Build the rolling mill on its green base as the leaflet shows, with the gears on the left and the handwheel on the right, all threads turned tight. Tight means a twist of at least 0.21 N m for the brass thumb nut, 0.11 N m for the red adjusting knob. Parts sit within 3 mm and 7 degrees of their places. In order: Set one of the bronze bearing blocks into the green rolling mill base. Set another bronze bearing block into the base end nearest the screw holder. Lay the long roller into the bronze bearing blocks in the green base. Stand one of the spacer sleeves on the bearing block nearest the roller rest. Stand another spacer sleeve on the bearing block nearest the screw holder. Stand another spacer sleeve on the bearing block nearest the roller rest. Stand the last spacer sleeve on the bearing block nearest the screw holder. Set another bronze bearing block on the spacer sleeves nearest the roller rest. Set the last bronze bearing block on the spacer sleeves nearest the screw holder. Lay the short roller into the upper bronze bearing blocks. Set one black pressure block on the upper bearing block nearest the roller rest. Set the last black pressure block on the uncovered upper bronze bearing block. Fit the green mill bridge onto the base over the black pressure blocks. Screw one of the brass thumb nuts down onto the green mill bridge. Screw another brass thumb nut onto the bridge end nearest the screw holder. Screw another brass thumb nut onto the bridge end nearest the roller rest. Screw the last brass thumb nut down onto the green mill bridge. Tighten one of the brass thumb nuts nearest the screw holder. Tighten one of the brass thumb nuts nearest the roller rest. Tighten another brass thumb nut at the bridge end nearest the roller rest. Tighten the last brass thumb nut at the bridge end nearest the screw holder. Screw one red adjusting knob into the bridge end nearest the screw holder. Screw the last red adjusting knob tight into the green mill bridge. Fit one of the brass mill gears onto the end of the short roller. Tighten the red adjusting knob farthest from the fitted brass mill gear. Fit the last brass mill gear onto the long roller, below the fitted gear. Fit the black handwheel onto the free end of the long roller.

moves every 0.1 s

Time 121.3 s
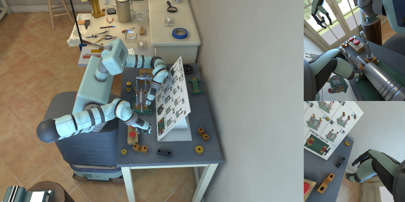C549 R490733403500600500597501477017t513519604i513560606m505537562e400684374 L491758471468595506512498599010t514476605i513445605m506462555e506750556

Lt500505500i500495500m500500501
Lt499504500i500496500m500501504
Lm500501506
hold
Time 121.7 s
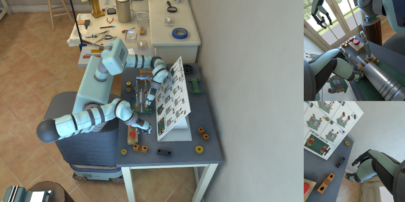C549 R490733403500600500597500477017t513519604i513560606m505537562e400684374 L491758472468595506512498599016t513481605i513441605m506463558e506750556

Rt500497501i500504501m500500504 Lm499500503
Rt500488501i501514501m499501516 Lm499500502
Rt500479501i501520501m498524537
Rt500475498i504523498m498546537 Lm500500501
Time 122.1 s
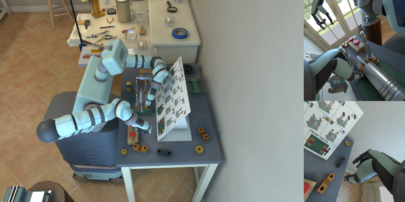C549 R490733403500600500597500477036t513508606i514573607m504540582e400684374 L491758472468595506512498599017t513481605i513440605m505464562e506750556

Rt500482497i503516497m499544523
Ri503508498m500530507
Rm500515500
hold
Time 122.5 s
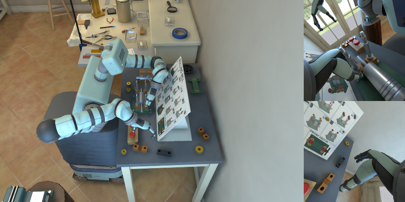C549 R490733403500600500597500477081t512491603i517588605m503584606e400684374 L491758471468595506512498599017t513481605i513440605m505464562e506750556

hold
Ri500501500
hold
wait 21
R515501497504488503500e529520470 L499481501
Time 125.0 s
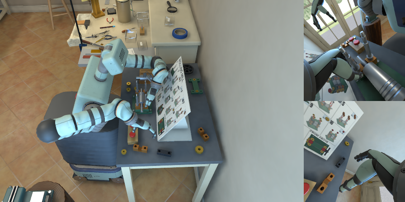C549 R490733403500600500597500477081t512490603i517588605m503589605e400684374 L491758471468595506512498599017t513481605i513440605m505464562e506750556

R534504494507475506500e554535452 L499462501
R548508491507467508500e572541456 L501450499
R554509492506463509500 L502444502500498501500
R556511494504461508500 L508451518501487503500
